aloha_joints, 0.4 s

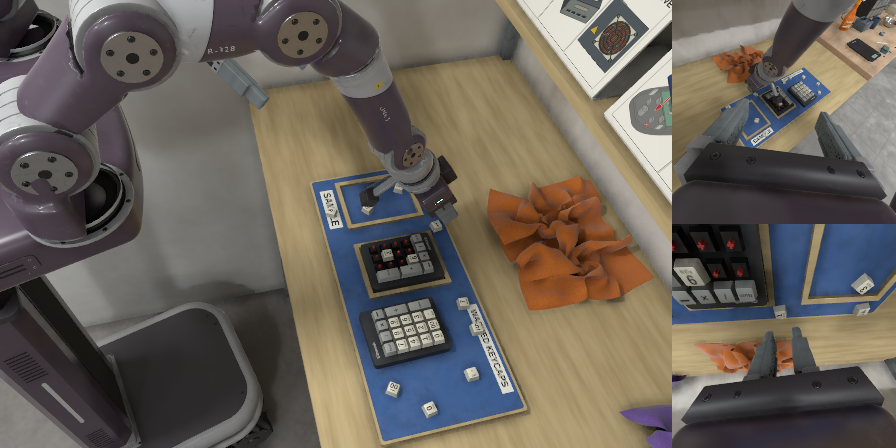R joints 9 47 36 73 -17 -5 14, 583 -266 913, 48 -5 -88, 9 100 -1, 24. L joints -32 5 28 127 141 41 15, 368 -110 1161, 41 -74 -53, -87 -49 1, 94. Torso joints 828. Base. Camera 126 -725 1678, 29 54 -79, 88 -47 0
[-0.553, 0.081, 0.492, 2.221, 2.463, 0.719, 0.263, 1.00, 0.155, 0.824, 0.627, 1.271, -0.295, -0.087, 0.236, 0.26, 0.828, 0.000, 0.000, 0.000]

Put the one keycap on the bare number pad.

[-0.553, 0.080, 0.493, 2.222, 2.464, 0.720, 0.262, 1.00, 0.162, 0.916, 0.592, 1.248, -0.344, -0.116, 0.284, 0.26, 0.828, 0.000, 0.000, 0.000]
